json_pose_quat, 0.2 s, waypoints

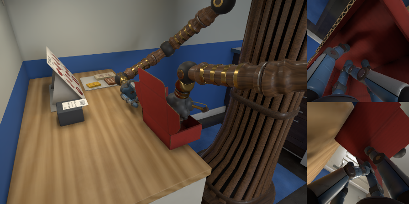R 618 -162 942, -2 99 -10, 11 10 99, 0, tips 0 26 160, 32 5 190, -1 33 189, -32 4 190. L 544 13 890, 2 -26 -96, -2 96 -26, 0, tips 0 -28 161, 35 -5 188, -1 -35 190, -31 -4 190. Base. Camera 950 608 1382, -41 -79 -46, -89 46 1
{"right": {"position": [0.618, -0.162, 0.942], "rotation": [0.046, -0.033, -0.741, -0.669], "gripper": 0.000, "thumb": [0.000, 0.026, 0.160], "index": [0.032, 0.005, 0.190], "middle": [-0.001, 0.033, 0.189], "ring": [-0.032, 0.004, 0.190]}, "left": {"position": [0.544, 0.013, 0.890], "rotation": [0.010, -0.011, 0.991, -0.132], "gripper": 0.000, "thumb": [0.000, -0.028, 0.161], "index": [0.035, -0.005, 0.188], "middle": [-0.001, -0.035, 0.190], "ring": [-0.031, -0.004, 0.190]}, "base": [0.000, 0.000, 0.000]}

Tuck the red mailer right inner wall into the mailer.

{"right": {"position": [0.616, -0.144, 0.955], "rotation": [0.041, -0.048, -0.719, -0.692], "thumb": [0.000, 0.027, 0.159], "index": [0.033, 0.005, 0.190], "middle": [-0.001, 0.031, 0.190], "ring": [-0.032, 0.004, 0.189]}, "left": {"position": [0.542, 0.014, 0.878], "rotation": [0.005, -0.011, 0.990, -0.143], "thumb": [0.000, -0.030, 0.159], "index": [0.044, -0.003, 0.191], "middle": [-0.001, -0.033, 0.189], "ring": [-0.045, 0.000, 0.192]}}
